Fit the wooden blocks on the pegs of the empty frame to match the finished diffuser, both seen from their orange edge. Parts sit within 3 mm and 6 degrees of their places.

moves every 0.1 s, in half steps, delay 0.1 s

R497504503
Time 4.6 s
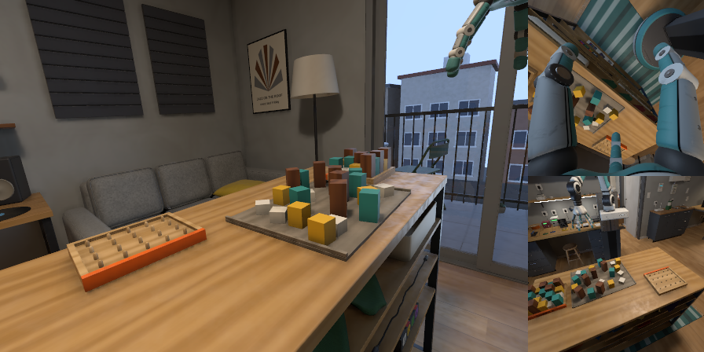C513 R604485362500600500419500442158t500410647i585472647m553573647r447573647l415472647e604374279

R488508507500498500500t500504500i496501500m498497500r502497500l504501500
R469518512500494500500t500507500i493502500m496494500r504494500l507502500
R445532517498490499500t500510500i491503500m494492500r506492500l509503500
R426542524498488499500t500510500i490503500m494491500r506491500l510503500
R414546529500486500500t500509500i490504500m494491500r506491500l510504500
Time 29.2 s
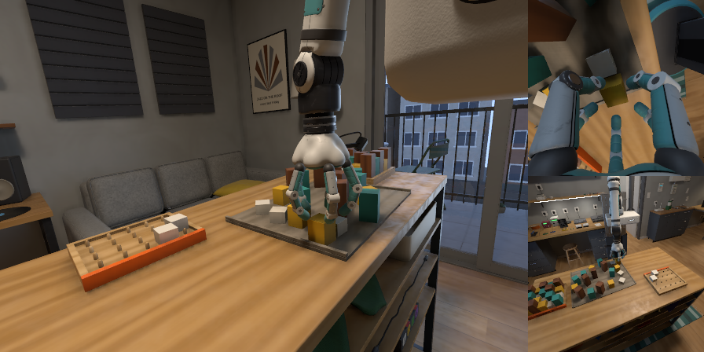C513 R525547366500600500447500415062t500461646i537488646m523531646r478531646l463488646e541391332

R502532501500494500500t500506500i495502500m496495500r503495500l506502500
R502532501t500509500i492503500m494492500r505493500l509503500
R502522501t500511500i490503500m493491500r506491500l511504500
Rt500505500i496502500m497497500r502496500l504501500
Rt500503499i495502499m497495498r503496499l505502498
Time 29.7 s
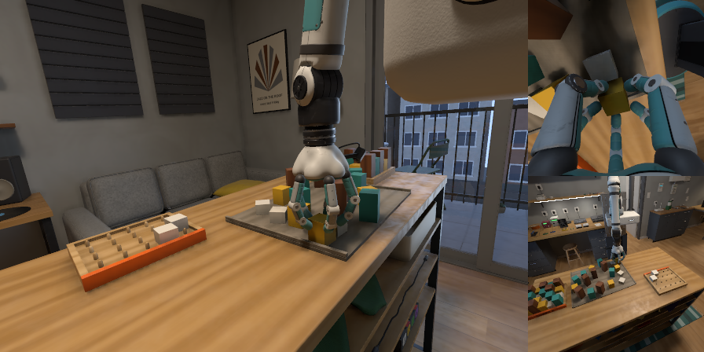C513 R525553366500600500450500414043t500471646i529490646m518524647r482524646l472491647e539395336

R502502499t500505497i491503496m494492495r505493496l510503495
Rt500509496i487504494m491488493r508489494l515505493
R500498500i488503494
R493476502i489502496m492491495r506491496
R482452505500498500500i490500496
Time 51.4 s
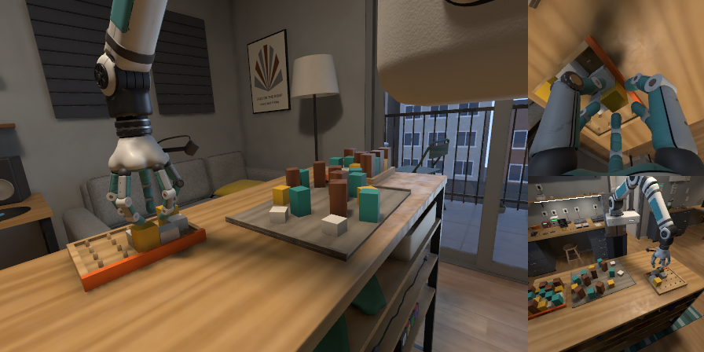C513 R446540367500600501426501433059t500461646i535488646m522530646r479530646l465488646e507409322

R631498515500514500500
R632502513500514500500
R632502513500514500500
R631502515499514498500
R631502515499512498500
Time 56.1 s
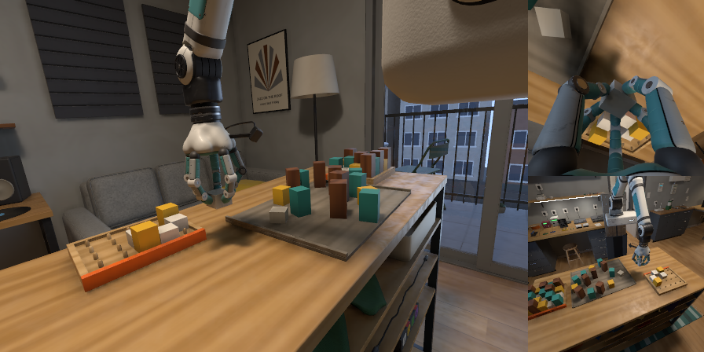C513 R465538375502600499409501458037t500473645i528491646m516522645r484520645l475493645e514405327

R380502499i485506493
R380502497
R382504497500498500500
R386506499r511494495l511498495
R399508498
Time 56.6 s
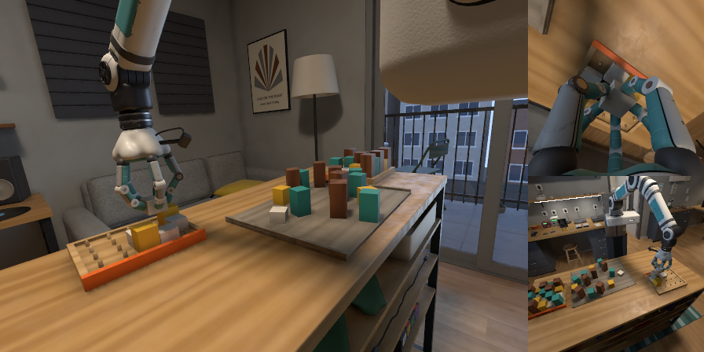C513 R431538375504600499410503456037t500473645i528491646m516522645r484520645l475493645e499425325

R413510498
R435516500
R461524499
R481522501r511495495l511497496
hold
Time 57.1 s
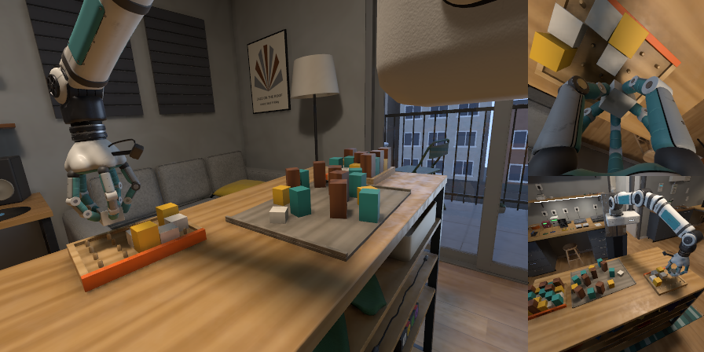C513 R413543374503600499410503456037t500473645i528491646m516521645r484520645l475493645e492446325

hold
hold
R502500499
hold
R502502499499498502500
R502512501
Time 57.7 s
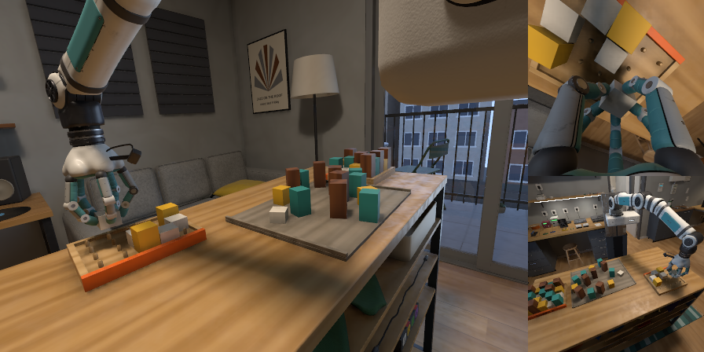C513 R412544374503600499410502456037t500473645i528491646m516521645r484520645l475492645e492446325

R503522503498500501500r511496496l510496496
R504528501498500501500
R504528499
R502524499
R502522499
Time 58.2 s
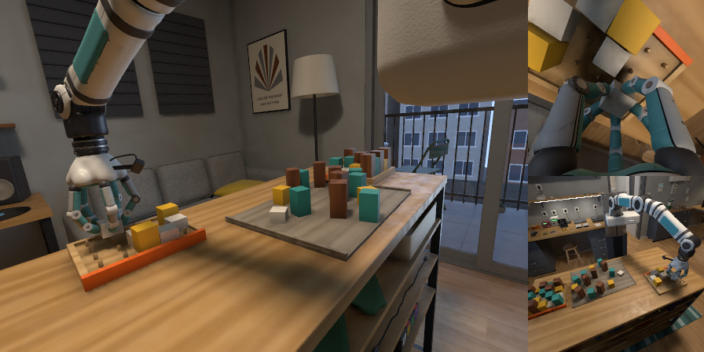C513 R412550375502600498410500455037t500473645i528491646m516521645r484520645l475492645e492452325

R504518499
R504518499
R504518499
R502516499
R502508501
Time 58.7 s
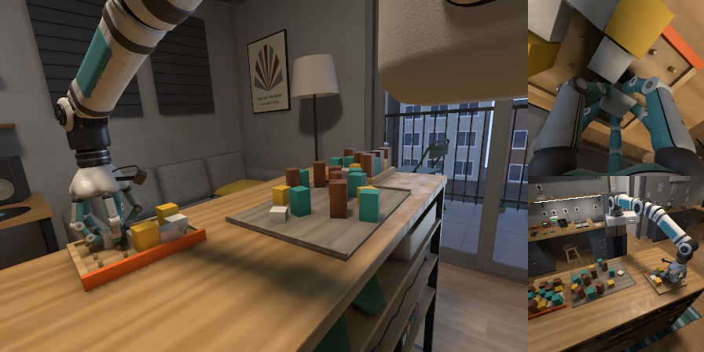C513 R412555375502600498410501455037t500473645i528491646m516521645r484520645l475492645e492457325

hold
R504504499t500509496m493490495r511497496l509496497
hold
Rt500506497i489504495m495493496r506497497l506498498
Rt500502499i497501499m498498499r502499499l502499499
R504502499t500499500i501500500m501500500r499500500l499500500
R504500499r500501500
Rt500499500m501500500r500501500l499499500
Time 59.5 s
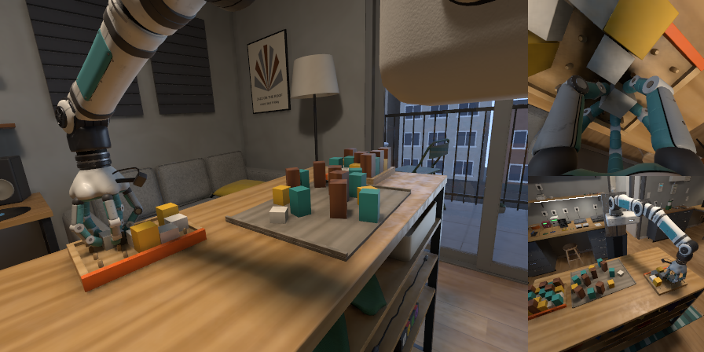C513 R412555375502600498410501455040t500472645i530490646m517523645r483521645l474493645e492457325

R504498499t500499500i501500500m501501500r500501500
R504492499t500496500i503499500m502503500r499503500l497498500
R504468499t500492501i507497500m505507501r495509501l492496501
R510444503t500492501i507498500m505507501l491497501
R535434510t500494501i505498500
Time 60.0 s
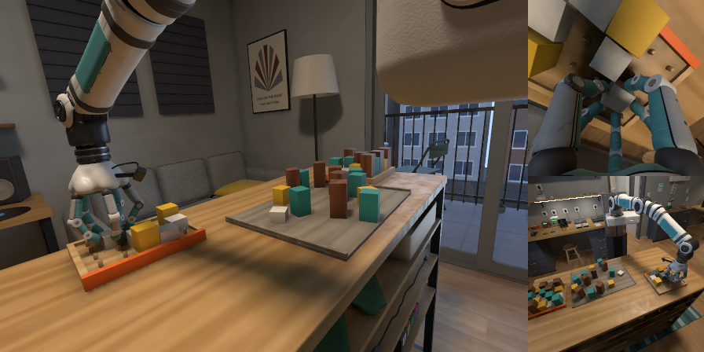C513 R412549375502600498410500455054t500465646i535488646m521528646r480528646l468490645e492450325

R560438515r498504500l496499501
R585452522t500498500m501502500r499502500l498499501
R606474528499500502500t500499500
R620490532
R626498534502500501500l499500500
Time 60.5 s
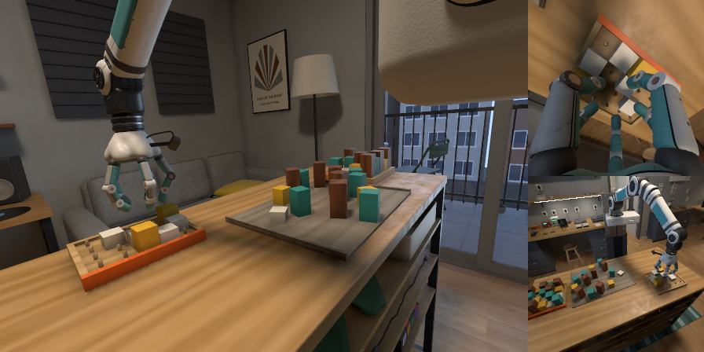C513 R436538382500600498410499456061t500461646i537488646m523531646r478531646l464488647e503422329

R626502534502502501500
R626502534502502501500
R626500534502500501500
R626500534502500501500
R627500536
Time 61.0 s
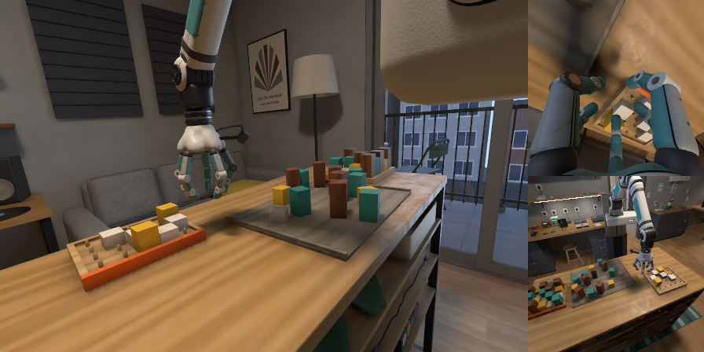C513 R470538392498600500410498456061t500461646i537488646m523531646r478531646l463488647e519407335

R627502536502500501500
R626502534504500499500
R626504534
R617504534502502499500
R608506531
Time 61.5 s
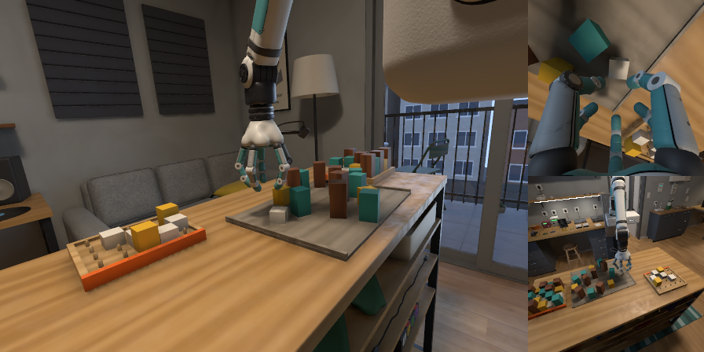C513 R504539401498600502410499457061t500461646i537488646m523531646r478531646l463488647e536401340

R587508523
R560516515
R535516508
hold
hold
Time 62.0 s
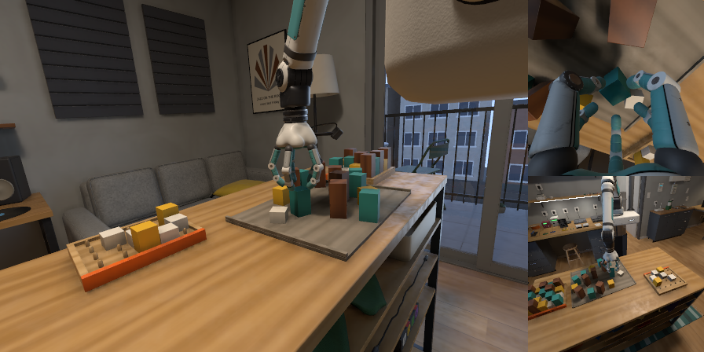C513 R518542406498600502410499457061t500461646i537488646m523531646r478531646l463488647e542402343

R501500498
hold
R500512500t500503500i497501500m498498500r501498500l503501500
R501534498t500506500i494502500m496495500r503495500l507502500
R502542499t500509500i491503500m495492500r505492500l510503500
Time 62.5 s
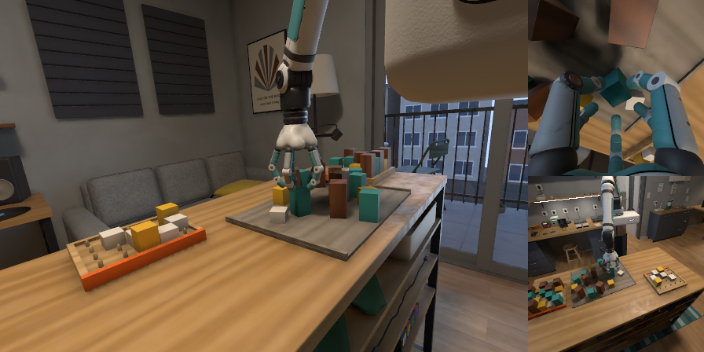C513 R518545405499600502410500457057t500464646i535488646m521530646r478530646l465489647e542404345

R502532501t500511500i489504500m494491500r507491500l511503500
R502520499t500501499i497501499m499498499r502498499l503501499
Rt500505498i493503497m495494497r504494497l508502497
Rt500508496i489503495m493490495r506490495l511504495
Rt500511496i487504495m492489495r507488495l513504494
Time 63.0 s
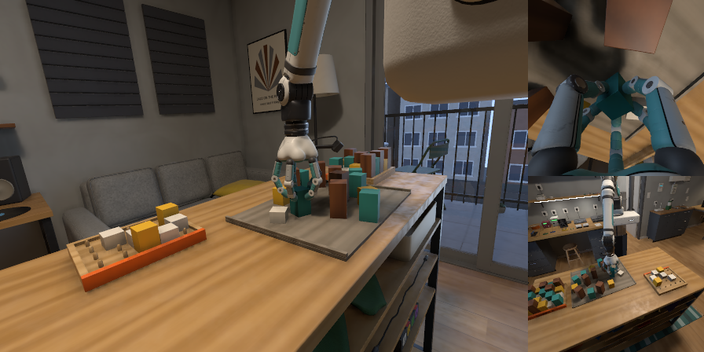C513 R518549405499600502410500457041t500471646i527491645m516523645r484523645l475492645e541407347

Rm494490495
R501486498m496490496
R501462498i489503495
R492434498r505490495
R476410497500498500500
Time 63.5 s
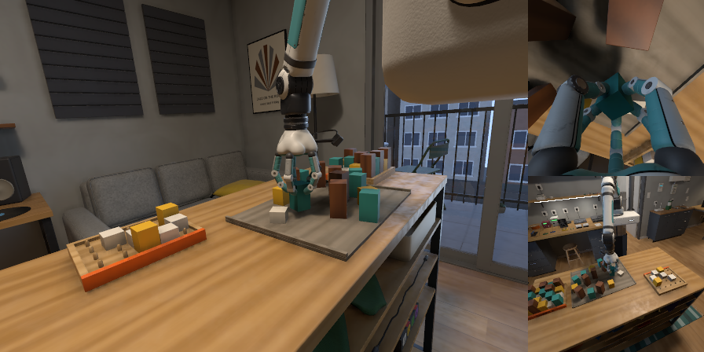C513 R518541405498600503410500457039t500471646i526491645m515522645r485522645l475492645e542401343

R448414493500494500500
R413438490500490500500
R391466488500488500500i489502495m497490496r503490496
R381488487500488500500
R381500487500488500500
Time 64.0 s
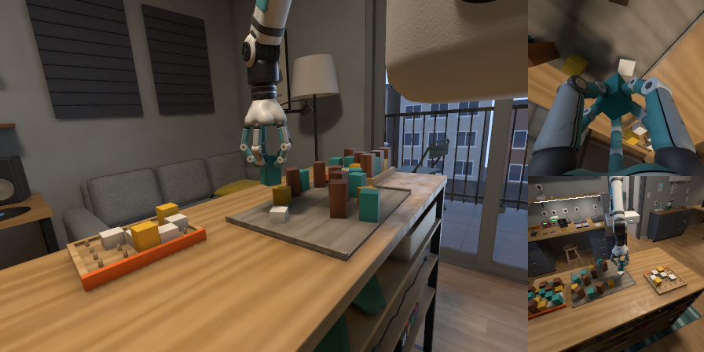C513 R494527403499600503414500449039t500471646i526491645m515522645r485522645l475492645e533398335

R381500489499488502500
R381500489499488502500
R381500487500488500500
R381502487500488500500
R383502487499488502500
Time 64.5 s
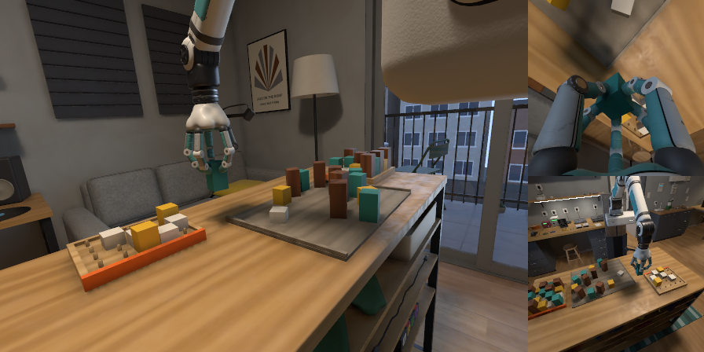C513 R460527400499600502420501440039t500471646i526491645m515522645r485522645l475492645e517409334

R383502487499488502500t500511495m498490496r502489496
R383502487501488502500
R389504487502490501500
R403506489500490500500
R421510492499492502500t500510496m499490496l512503494
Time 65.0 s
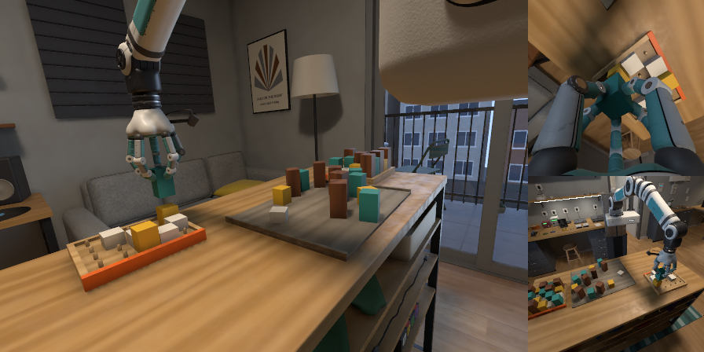C513 R429528396500600502427501432039t500471646i526491645m515522645r484522645l475492645e502431333

R443512496501494502500
R468508497501496502500
R488504499
hold
Rm499491497r501490496
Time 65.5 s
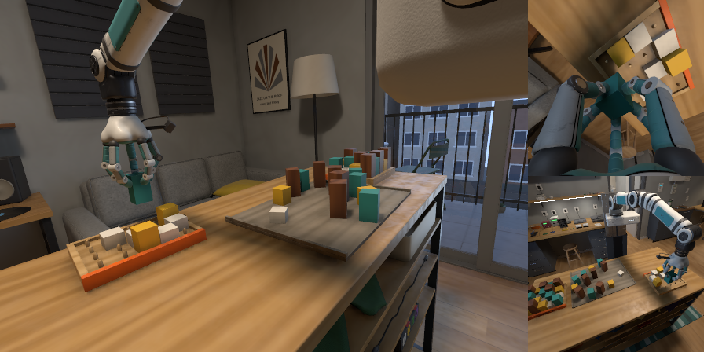C513 R420530396499600502429501429039t500471646i526491645m516522645r484522645l475492645e498443333

hold
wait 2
R507498498
hold
hold
R504500499t500511495i488502495m500491497r500490497l513503494
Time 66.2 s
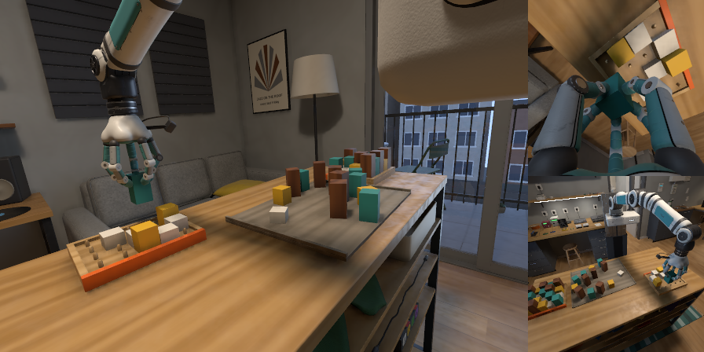C513 R420530396499600502429501429039t500471646i526491645m516522645r484522645l475492645e498442333

hold
R504502499
R504510499
R502520499498502499500
R502528499
R502530499
R504530499
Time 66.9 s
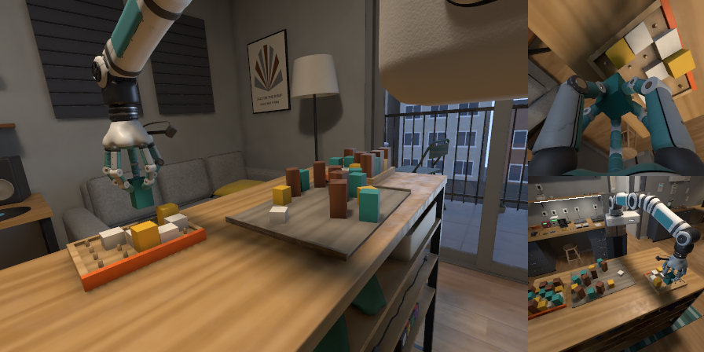C513 R420535396499600501429500430039t500471646i526491645m516522645r484522645l475492645e498447333

R504530499
R504532499
R502530499
R502526499
R505522497m501491498r499490497
